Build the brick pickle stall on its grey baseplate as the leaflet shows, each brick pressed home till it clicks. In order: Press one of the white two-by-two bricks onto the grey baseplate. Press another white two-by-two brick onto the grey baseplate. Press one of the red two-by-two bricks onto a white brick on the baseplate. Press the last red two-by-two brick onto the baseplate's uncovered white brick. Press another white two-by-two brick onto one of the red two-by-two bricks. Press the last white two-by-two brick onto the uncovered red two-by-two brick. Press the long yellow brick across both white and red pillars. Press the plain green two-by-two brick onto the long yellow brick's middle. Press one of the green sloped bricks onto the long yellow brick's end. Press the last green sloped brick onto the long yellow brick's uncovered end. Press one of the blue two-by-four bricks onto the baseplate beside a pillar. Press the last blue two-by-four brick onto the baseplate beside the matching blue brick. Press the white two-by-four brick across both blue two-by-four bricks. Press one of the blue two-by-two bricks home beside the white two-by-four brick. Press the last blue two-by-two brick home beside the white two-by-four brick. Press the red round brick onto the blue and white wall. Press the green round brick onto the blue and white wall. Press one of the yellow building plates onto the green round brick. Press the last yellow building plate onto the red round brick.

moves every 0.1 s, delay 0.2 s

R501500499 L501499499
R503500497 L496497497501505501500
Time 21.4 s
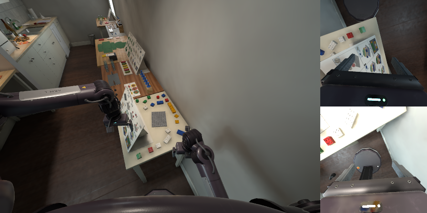C548 R536670300500600500600500502110e558628213 L445647328500600500400500498110e393551284

R507501493 L488494495502512501500
R510502489 L481490492504519502500
R512503487 L476488490505525503500
R515504485 L471486488505529503500
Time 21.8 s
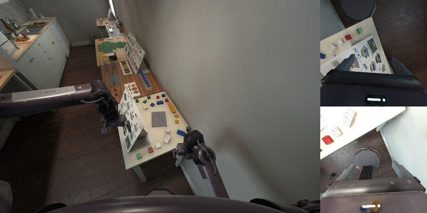C548 R537671298500600500600500502110e558628211 L442646326499600502401499511110e391550281

R517504484 L468485488505533504500
R518504483 L466484488506535504500e477496461
R518504483 L466484487506536504500
R518505483 L466484487506536504500
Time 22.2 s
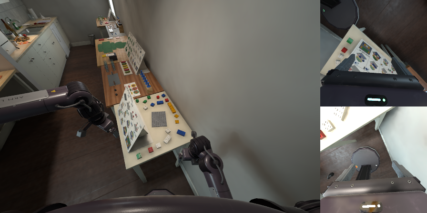C548 R544672292500600500600500502110e559625204 L428640322497599511416491554110e381548269

R519505483 L466484487506536504500
R519505483 L467483487506536504500
R519505483 L468483487506536505500
R518505483 L468484487506536505500
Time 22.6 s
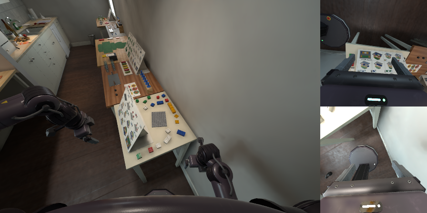C548 R552675285500600500600500502110e557621196 L413633317501598522457481588110e372551246

R519505483 L468484487506536504500e501521456
R517504485 L472486488506532504500e503518466
R512502488 L480489491504524503500e503509479
R509502492 L486492494503517502500e502502487
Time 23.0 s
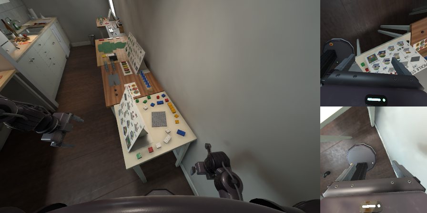C548 R560677278500600500600500502110e552617189 L398626312509595528510471595110e370559225

R507502495 L491495496502512502500e501499492
R505501497 L496497497501506501500
hold
hold
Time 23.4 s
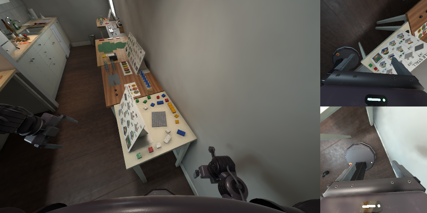C548 R563678275500600500600500502110e548615187 L392623310513595530533468589110e371562218

hold
hold
hold
R502500498 L502498498
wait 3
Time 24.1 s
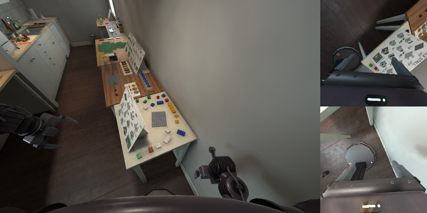C548 R563678275500600500600500502110e548615187 L392623309514595530533467589110e371562217

hold
hold
Re507500498
Re511500497
hold
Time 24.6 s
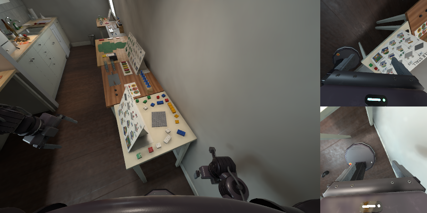C548 R563678275500600500600500502110e549614186 L392623309514595530533467589110e371562217

hold
hold
hold
B499502497
B499506492
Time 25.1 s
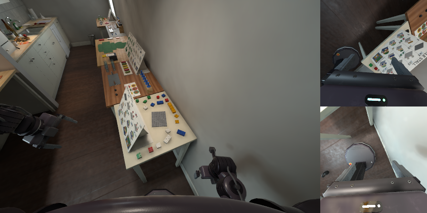C548 R563678275500600500600500502110e550614186 L392623309514595530533467589110e371562217

B498510486
B497514481
B496517477
B495520472
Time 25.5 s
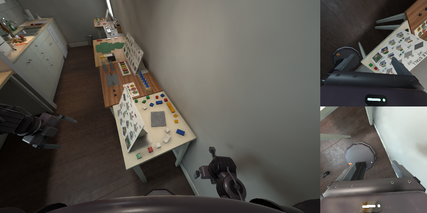C548 R563678275500600500600500502110e549614186 L392623309513595530533467589110e370562217

B494524467
B494528463
B494530459
B493533454
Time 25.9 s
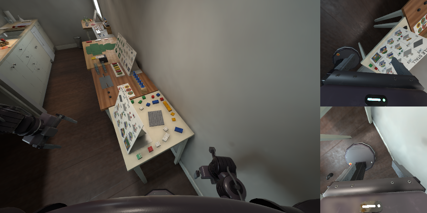C548 R563678275500600500600500502110e550614186 L392623309513595530533467589110e371562217

B492537449
B492540445
B491542442
B491545439
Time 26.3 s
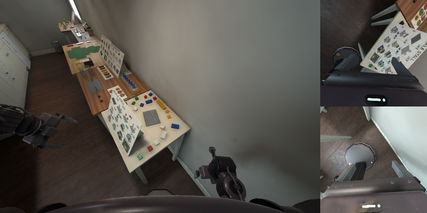C548 R563678275500600500600500502110e550614186 L392623310513595530533468589110e371562217

B491548435
B491550432
B490552429
B490554426
